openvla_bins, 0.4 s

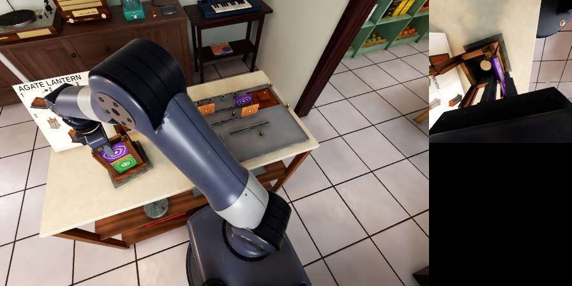R -362 21 653, -1 55 84, 55 70 -45, 19. Base. Camera 757, 0 -55 -84

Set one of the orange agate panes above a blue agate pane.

134 102 99 128 128 128 45 128 128 128
